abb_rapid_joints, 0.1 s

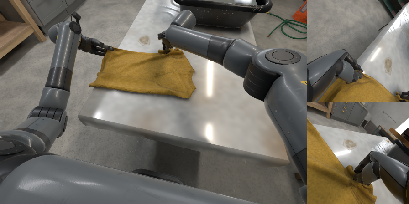R joints 84 16 -86 50 72 -41 36, 750 81 745, 3 3 -100, 90 44 3, 0, tips 16 37 124, 24 52 125, 6 51 125, -13 48 121. L joints 27 33 11 80 56 -79 76, 681 361 756, 28 -87 -40, -56 -49 67, 0, tips 16 -37 124, 24 -49 124, 6 -49 125, -13 -47 121. Torso joints 471. Base. Head 12 57. Camera 119 15 1212, 53 11 -84, 21 -98 0
T_ROB_R: MoveAbsJ [84.2,15.5,-86.3,50.3,72.0,-41.3,36.4], vmax, fine, tool0;
T_ROB_R: g_MoveTo 0.0;
T_ROB_R: Set_thumb [16.1,37.4,123.8];
T_ROB_R: Set_index [23.9,51.8,125.3];
T_ROB_R: Set_middle [5.6,50.7,125.2];
T_ROB_R: Set_ring [-12.6,47.5,121.4];
T_ROB_L: MoveAbsJ [26.5,32.6,10.7,80.4,55.6,-79.0,75.6], vmax, fine, tool0;
T_ROB_L: g_MoveTo 0.0;
T_ROB_L: Set_thumb [15.7,-37.1,123.6];
T_ROB_L: Set_index [23.6,-48.9,124.4];
T_ROB_L: Set_middle [5.6,-48.7,125.3];
T_ROB_L: Set_ring [-12.6,-47.4,121.4];
Set_torso [470.6];
Set_base [0.0,0.0,0.0];
Set_head [12.1,57.0];

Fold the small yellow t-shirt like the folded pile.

T_ROB_R: MoveAbsJ [83.9,18.1,-87.2,54.4,66.8,-39.1,42.1], vmax, fine, tool0;
T_ROB_R: Set_thumb [22.3,76.0,103.2];
T_ROB_R: Set_index [21.9,26.1,112.4];
T_ROB_R: Set_middle [5.6,37.9,118.2];
T_ROB_R: Set_ring [-12.6,47.8,120.9];
T_ROB_L: MoveAbsJ [26.5,32.6,10.6,80.4,55.5,-79.0,75.6], vmax, fine, tool0;
T_ROB_L: Set_thumb [22.1,-74.7,102.9];
T_ROB_L: Set_index [21.8,-25.5,112.9];
T_ROB_L: Set_middle [5.6,-36.1,118.2];
T_ROB_L: Set_ring [-13.0,-47.8,121.3];
